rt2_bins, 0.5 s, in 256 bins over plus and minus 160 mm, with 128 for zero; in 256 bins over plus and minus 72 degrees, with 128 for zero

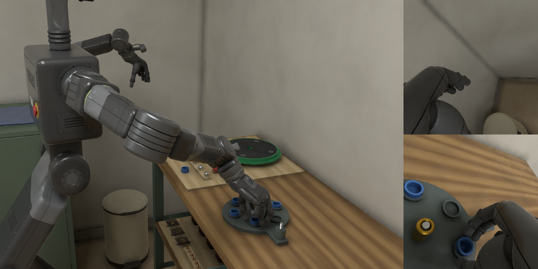R 388 -486 37, 4 1 -100, 65 -76 2, 32, tips 14 23 125, 23 71 125, 6 70 126, -10 41 64, -21 39 58. L 399 428 225, 0 0 -100, -85 -53 0, 96, tips 15 12 123, 21 -106 124, 4 -106 125, -13 -107 122, -28 -104 102. Base. Camera -253 -1316 668, 46 82 -35, 88 -48 3

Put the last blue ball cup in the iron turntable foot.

0 128 128 140 128 128 128 169 128 128 128 128 128 128 128 128 128 128 128 128 128 128 128 128 128 128 128 128 128 0 128 128 128 128 128 128 128 128 128 128 128 128 128 128 128 128 128 128
